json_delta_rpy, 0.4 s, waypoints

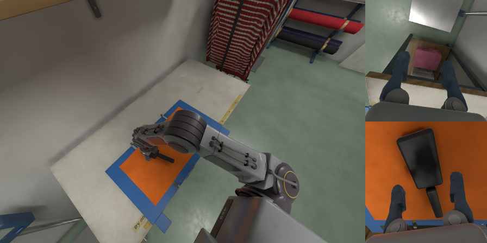R 453 -106 918, 0 0 -100, 27 -96 0, 72. L 406 472 977, 0 9 -100, 100 0 0, 50. Base. Head -52 59. Camera 202 -53 1559, 32 -40 -86, -79 -62 0

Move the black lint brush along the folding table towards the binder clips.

{"right": {"position": {"x": 0.0, "y": 0.0, "z": -28.0}, "rotation": {"roll": 0.4, "pitch": 0.0, "yaw": 0.0}}, "left": {"position": {"x": -0.1, "y": 0.0, "z": -0.2}}, "base": {"forward": 0.0, "left": 0.2, "turn_left": 0.0}}
